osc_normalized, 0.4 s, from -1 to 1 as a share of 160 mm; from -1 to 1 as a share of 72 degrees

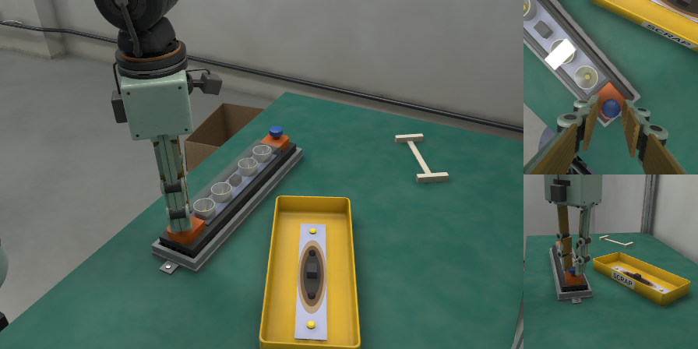R 212 -483 93, 0 0 -100, -77 -63 0, 35. Camera -242 -914 578, 70 42 -57, 49 -87 -4

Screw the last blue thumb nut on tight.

[0.000, 0.000, 0.000, 0.000, -0.001, 0.491, 0.60]
